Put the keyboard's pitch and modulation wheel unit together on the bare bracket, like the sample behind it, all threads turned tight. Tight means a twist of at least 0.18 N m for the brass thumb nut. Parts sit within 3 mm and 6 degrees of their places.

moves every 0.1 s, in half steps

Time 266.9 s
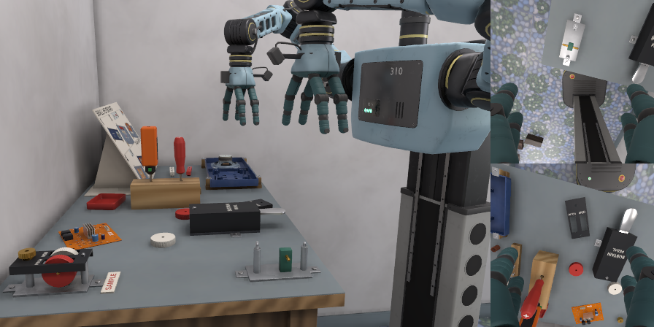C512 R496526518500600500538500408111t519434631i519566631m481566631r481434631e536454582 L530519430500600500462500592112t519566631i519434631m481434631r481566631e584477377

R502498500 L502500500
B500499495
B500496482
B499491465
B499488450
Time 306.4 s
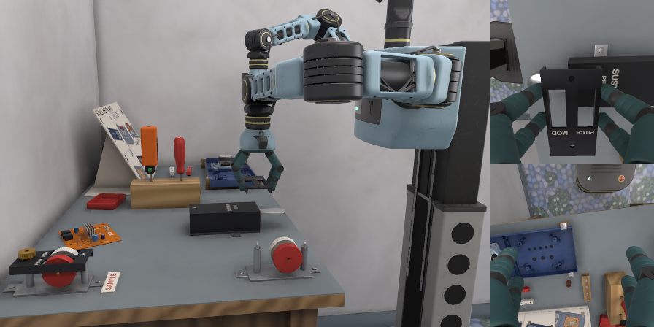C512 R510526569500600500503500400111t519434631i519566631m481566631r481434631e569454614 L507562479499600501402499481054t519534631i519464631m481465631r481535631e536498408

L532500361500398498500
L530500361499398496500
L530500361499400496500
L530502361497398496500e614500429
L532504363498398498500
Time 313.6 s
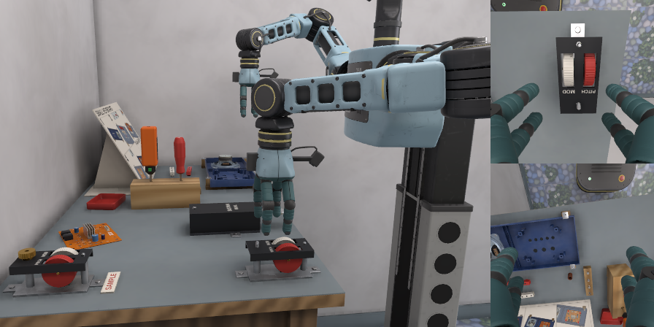C512 R499526571500600500503500400111t519434631i519566631m481566631r481434631e558454616 L509564425499600500513500401070t519543631i519457631m481457631r481543631e571501382

B553489499
B554489500
B551489500
B546490500
B539492500
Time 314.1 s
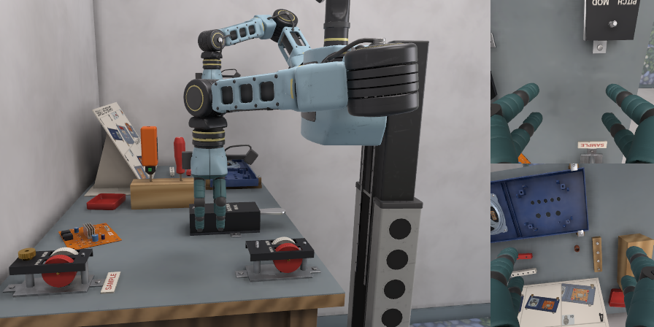C512 R470526576500600500503500400111t519434631i519566631m481566631r481434631e531454621 L480564431500600500513500401070t519543631i519457631m481457631r481543631e544501387

B529494500
B517496499
hold
hold
L506498499
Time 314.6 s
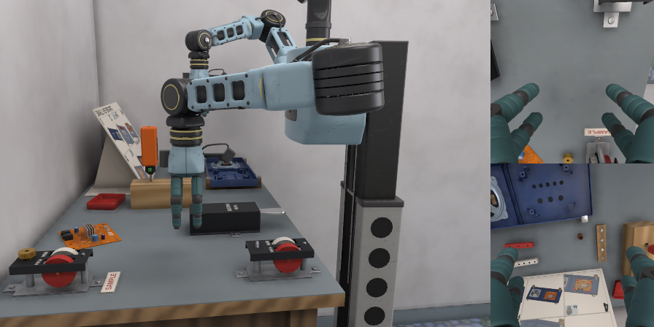C512 R463526578500600500503500400111t519434631i519566631m481566631r481434631e523454623 L473564432499600500513500401070t519543631i519457631m481457631r481543631e536501389

hold
hold
hold
hold
hold
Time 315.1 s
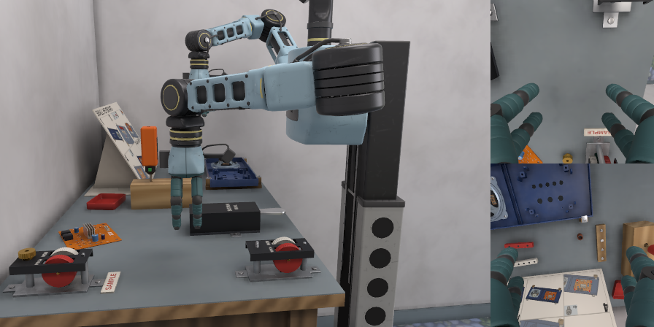C512 R462526577500600500503500400111t519434631i519566631m481566631r481434631e523454623 L472564432500600500513500401070t519543631i519457631m481457631r481543631e535501389

L486482498500516500500t500496500i500504500m500504500r500496500
L459468497500534500500t500487500i500513500m500512500r500488500
L422468493500564500500m500512500r500488500
L393478492500586500500t500488500i500512500m500512500r500488500
L377490490500602500500t500498500i500503500m500503500r500497500
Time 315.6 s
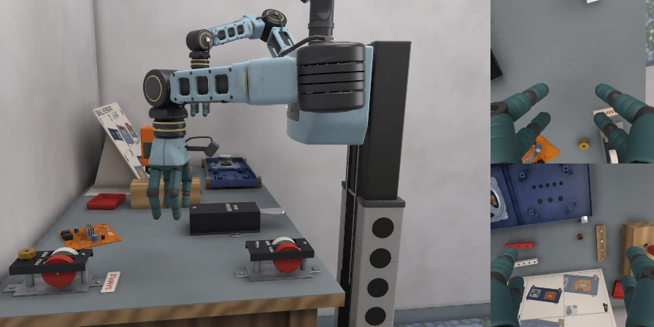C512 R463526577500600500503500400111t519434631i519566631m481566631r481434631e522454622 L462560431500600500485500401046t519531631i519468631m481468631r481532631e527500390

L368494490500608502500t500494499i500509498m500509498r500491498
L368498490498610502500t500499500i500502500m500502500r500498500
L366500488498612502500t500494499i500509498m500509498r500490498e395496554
L366504490498612502500t500498501i500501501m500501501r500498501e397496564
L368512490499610504500t500496499i500506499m500506499r500494499
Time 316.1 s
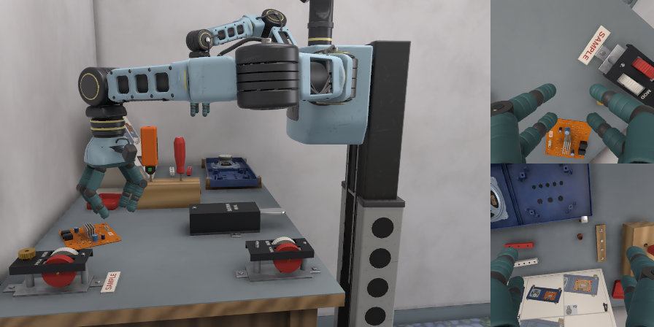C512 R463526577500600500503500400111t519434631i519566631m481566631r481434631e523454623 L435560429501600500421501439033t519525630i519476630m481476630r481524630e506500400

L387544491499594504500t500501501i500499501m500499501r500501501
L412574493499576504500r500502501
L446596493499548504500t500501501
L475596496
L493570497r500501500
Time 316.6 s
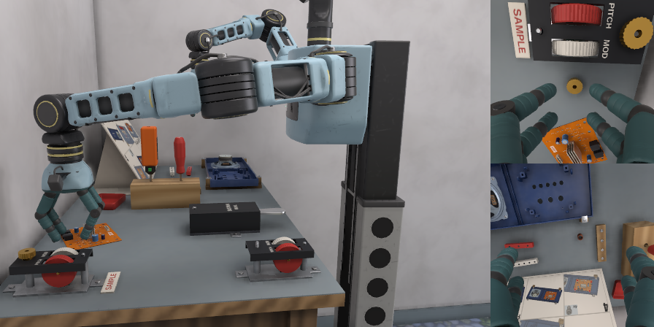C512 R463526578500600500503500400111t519434631i519566631m481566631r481434631e523454623 L418573428501600501401501484034t519525631i519475631m481475631r481525631e492505412

L500540498498502502500m500499500
Li500499500
L502504500
hold
hold
L502502500
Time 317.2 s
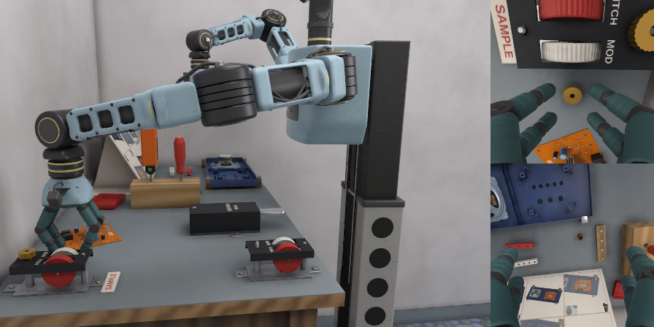C512 R463526578500600500503500400111t519434631i519566631m481566631r481434631e523454623 L418578428500600500401500485034t519525631i519475631m481475631r481526631e492507413

L502506502
L502510502
L502512502
L502514502
L502514502
